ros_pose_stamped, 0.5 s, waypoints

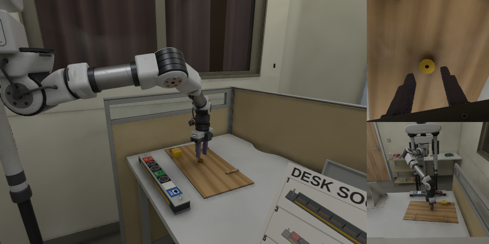R 819 65 56, -2 -1 -100, 95 30 -2, 39. Base. Camera 326 -648 480, 46 84 -29, 87 -49 -1
pose: {position: {x: 0.8194, y: 0.0650, z: 0.0563}, orientation: {x: -0.590, y: -0.808, z: 0.009, w: 0.005}}
gripper: {position: 0.0393}
base: {forward: 0.0000, left: 0.0000, turn_left: 0.000}

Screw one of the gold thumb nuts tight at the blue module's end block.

pose: {position: {x: 0.8169, y: 0.0704, z: 0.0261}, orientation: {x: -0.586, y: -0.810, z: 0.008, w: -0.001}}
base: {forward: 0.0001, left: 0.0000, turn_left: 0.000}
